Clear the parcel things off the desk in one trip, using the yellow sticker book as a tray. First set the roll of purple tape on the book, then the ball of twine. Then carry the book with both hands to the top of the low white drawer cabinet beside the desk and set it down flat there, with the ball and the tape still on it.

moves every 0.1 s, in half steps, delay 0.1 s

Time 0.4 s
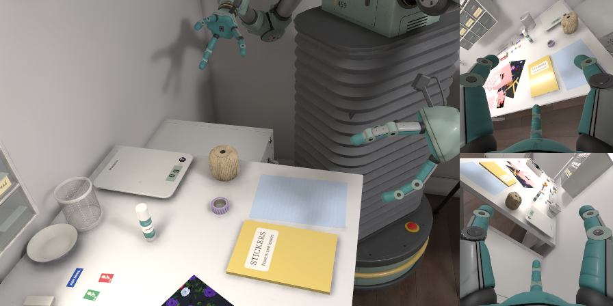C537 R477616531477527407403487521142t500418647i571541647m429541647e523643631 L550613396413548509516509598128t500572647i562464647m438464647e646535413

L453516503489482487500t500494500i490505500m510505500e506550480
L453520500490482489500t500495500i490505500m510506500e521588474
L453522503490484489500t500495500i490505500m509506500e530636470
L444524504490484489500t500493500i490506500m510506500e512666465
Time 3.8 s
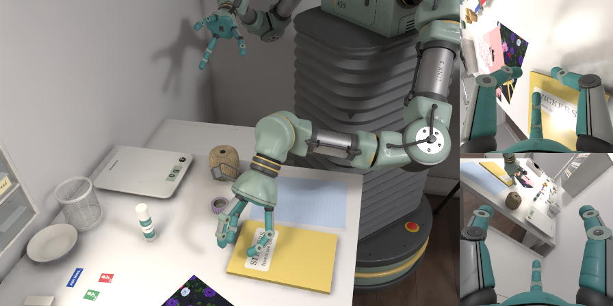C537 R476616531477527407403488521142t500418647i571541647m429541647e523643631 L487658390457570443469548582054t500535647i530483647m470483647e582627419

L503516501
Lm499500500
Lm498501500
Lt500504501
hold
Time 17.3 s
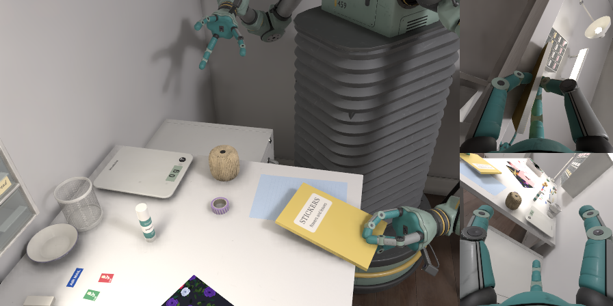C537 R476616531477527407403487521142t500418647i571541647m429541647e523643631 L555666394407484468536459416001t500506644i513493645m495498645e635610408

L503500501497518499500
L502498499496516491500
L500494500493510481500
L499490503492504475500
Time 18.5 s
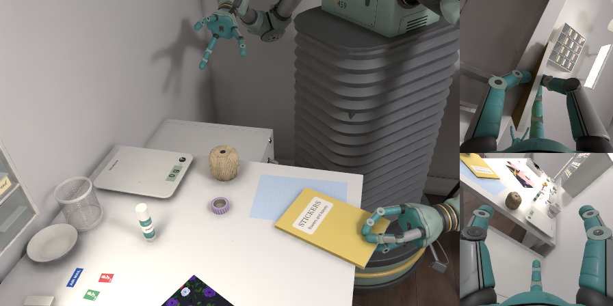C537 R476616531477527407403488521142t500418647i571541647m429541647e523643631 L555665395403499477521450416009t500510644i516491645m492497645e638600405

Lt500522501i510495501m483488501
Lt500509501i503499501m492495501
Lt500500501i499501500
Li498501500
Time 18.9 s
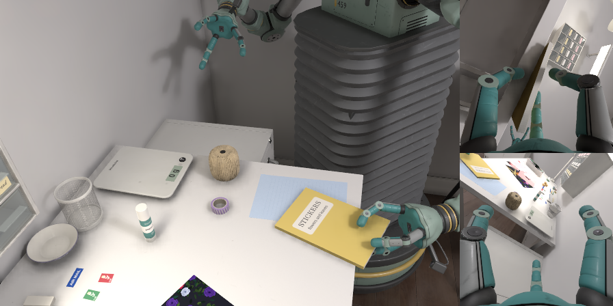C537 R476616531477527407403487521142t500418647i571541647m429541647e523643631 L555665394403499477521450416047t500533646i527484647m474485646e638600405

Lm501501500
hold
hold
L529496482
L555490463
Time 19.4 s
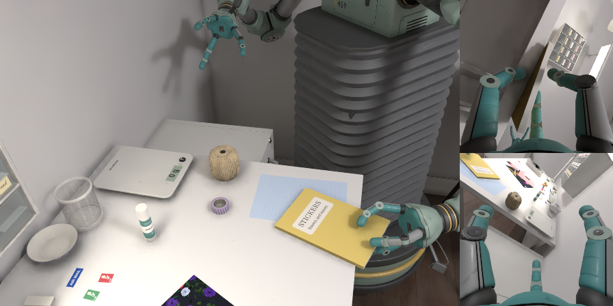C537 R476616531477527407403487521142t500418647i571541647m429541647e523643631 L555665394403499477521450416043t500530647i526485647m474485647e638600405

L570474456
L559454465498502501500
L527436487497504493500
L491426509493510486500t500504500i504498500m496498500
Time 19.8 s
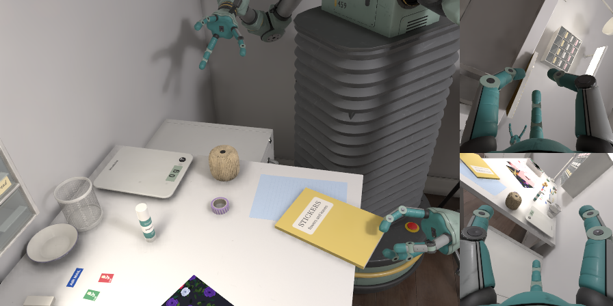C537 R477616531477527407403487521142t500418647i571541647m429541647e523643631 L566661387403499477520450416043t500530647i526485647m474485647e644594405

L465428524489514477500t500513500i511493500m489493500
L453440527485518469500t500513500i512493500m488493500
L448448529484520466500
L441454530484522466500m496498500
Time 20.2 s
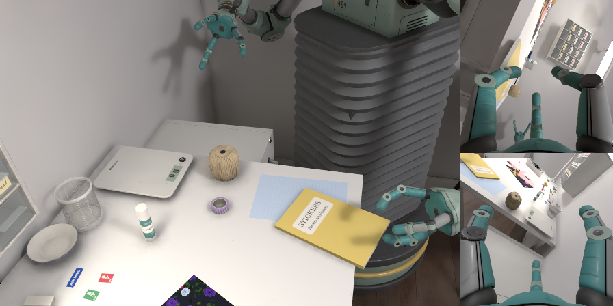C537 R476616531477527407403487521142t500418647i571541647m429541647e523643631 L561649390402511484507443418062t500540647i534481647m466481647e651580406

L433458532484522466500
L430460534485522465500
L433466532487518468500
L440472527487514473500
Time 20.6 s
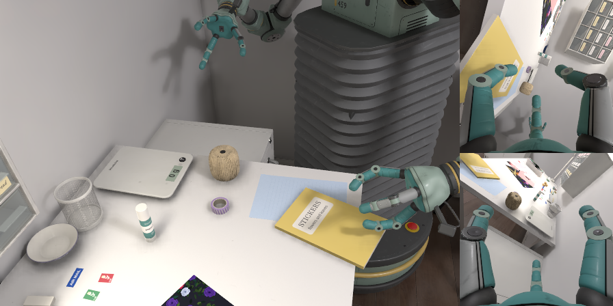C537 R477616531477527407403487521142t500418647i571541647m429541647e523643631 L549642396405532495482436426071t500543647i538478647m463479647e654573408

L446478526491514476500
L459484526493514481500
L472490520497508488500
L481494511497504493500
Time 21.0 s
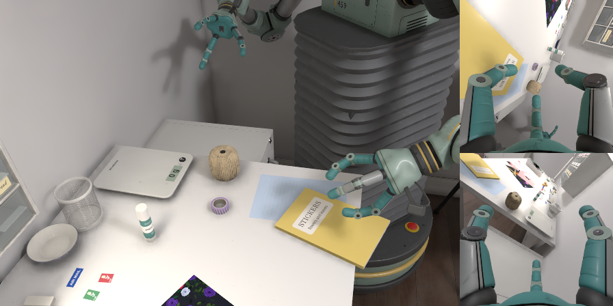C537 R476616531477527407403488521142t500418647i571541647m429541647e523643631 L538638401412547502464435433071t500543647i538478647m462479647e651575406

L483492506495502494500
L482492509495502494500
L481492511497502493500
L481492511497502493500
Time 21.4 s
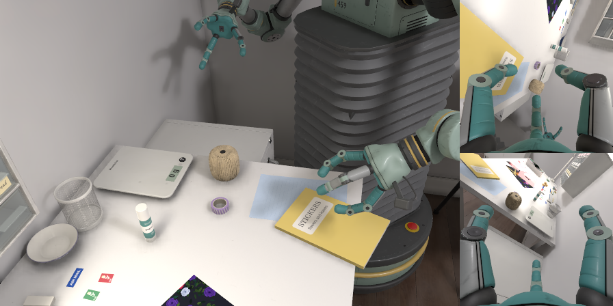C537 R477616531477527407403487521142t500418647i571541647m429541647e523643631 L535637402414551503459435436071t500543647i538478647m462479647e649576405

L483494510497504493500
L483494510497504493500
L473490513495506489500
L445486524491512480500e438518477
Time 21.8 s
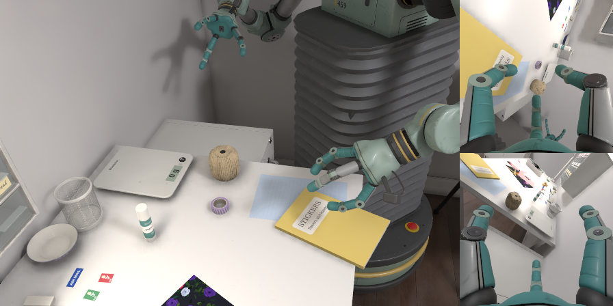C537 R476616531477527407403488521142t500418647i571541647m429541647e523643631 L532637404416555504455436438071t500543647i538478647m462479647e646578404

L422484535486518471500e401524470
L408484539484520466500e374518467
L408490539484520466500
L410492539484520466500
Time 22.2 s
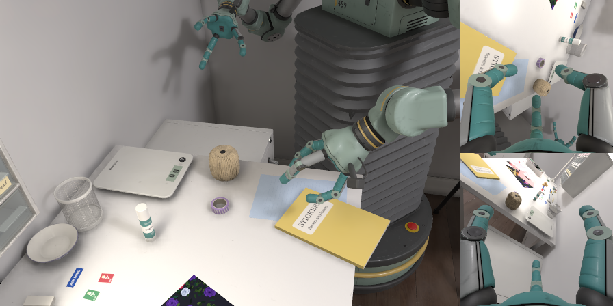C537 R477616531476527407403487521142t500418647i571541647m429541647e523643631 L521635408425566507442439446071t500543647i538478647m462479647e630582399

L412498538485520465500
L415502536483520464500
L419506534483520464500
L425510534484520466500
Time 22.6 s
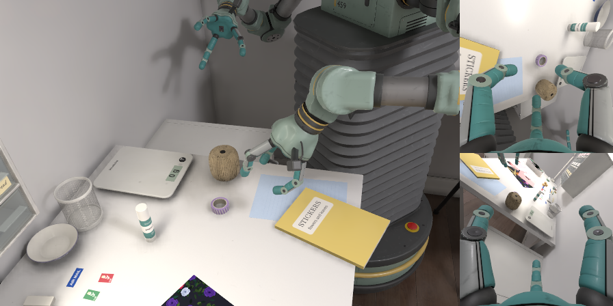C537 R476616531477527407403488521142t500418647i571541647m429541647e523643631 L502635416446584508420452463071t500543647i538478647m462479647e602581397

L431514531484520466500
L438520528484520466500
L444524522484520466500
L452532521484520466500
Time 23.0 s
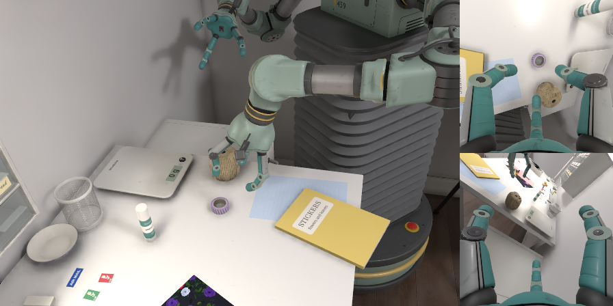C537 R476616531477527407403488521142t500418647i571541647m429541647e523643631 L488639422468595504407469480071t500543647i538478647m462479647e576577403

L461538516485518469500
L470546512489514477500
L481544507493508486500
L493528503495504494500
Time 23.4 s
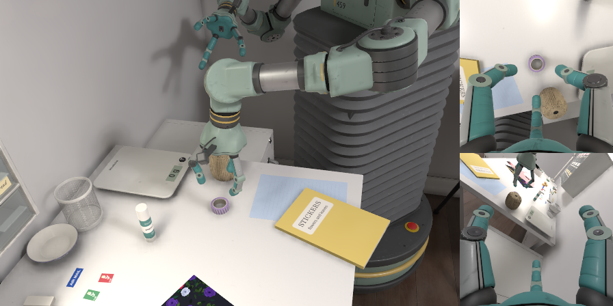C537 R476616531477527407403488521142t500418647i571541647m429541647e523643631 L481645425486599498401486492071t500543647i538478647m462479647e556575414

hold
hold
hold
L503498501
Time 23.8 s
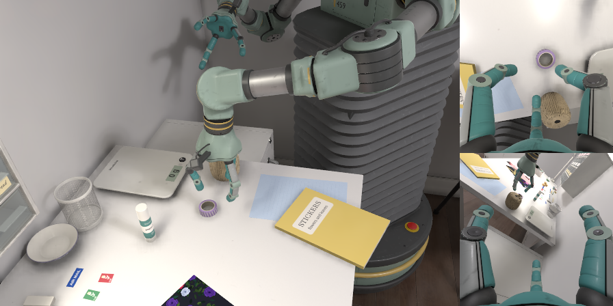C537 R476616531477527407403488521142t500418647i571541647m429541647e523643631 L479650425491599496401491495071t500543647i538478647m462479647e553577416

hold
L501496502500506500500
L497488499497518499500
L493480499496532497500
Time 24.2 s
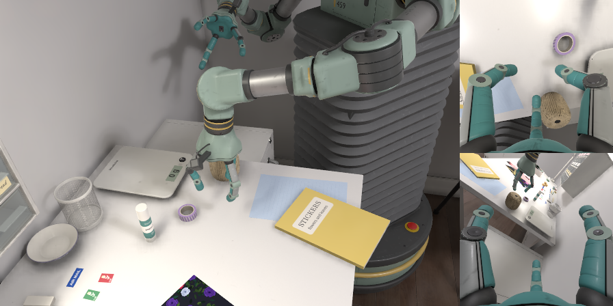C537 R476616531477527407403488521142t500418647i571541647m429541647e523643631 L479650425491599496401490496071t500543647i538478647m462479647e553577416

L487474500495538498500
L483472501495540498500
L480474501495540498500
L478478500495540498500
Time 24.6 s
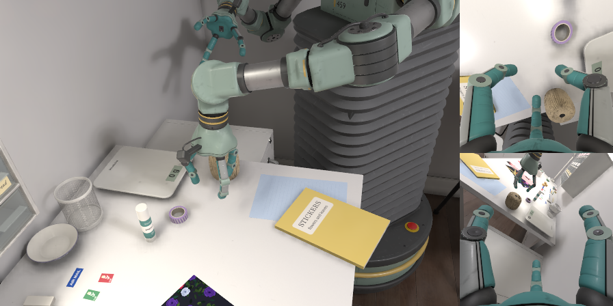C537 R476616531477527407403488521142t500418647i571541647m429541647e523643631 L477646425491599495402492519071t500543647i538478647m462479647e551574418

L475482499494540501500
L477492498494540501500
L479502499495540498500
L481516498495538498500
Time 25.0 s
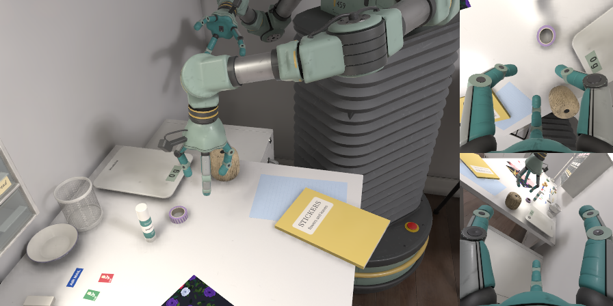C537 R476616531477527407403488521142t500418647i571541647m429541647e523643631 L472643425490599493411494545071t500543647i538478647m462479647e547572422

L486532498495534498500
L492536497496526500500
L497524499
L502508499498506501500
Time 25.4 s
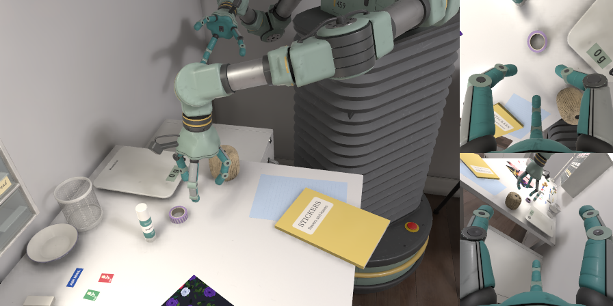C537 R476616531477527407403488521142t500418647i571541647m429541647e523643631 L468649424490599493423497564071t500543647i538478647m462479647e543575425

hold
hold
hold
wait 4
L504496498
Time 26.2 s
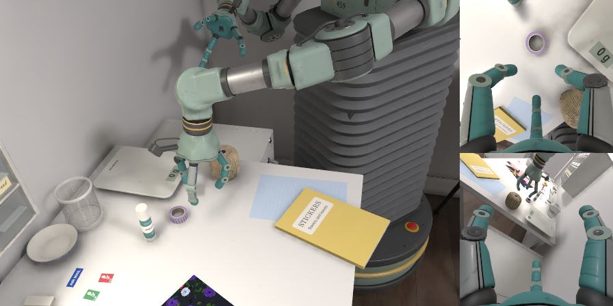C537 R476616531477527407403488521142t500418647i571541647m429541647e523643631 L468650424490599492425498566071t500543647i538478647m462479647e543576426

R503502501
R503510501e498514496 Le497506504
R502518499e496524497 Le498510501
R502526499e494532496 Le498514501
R502530499e495534498 L503494501e498514501
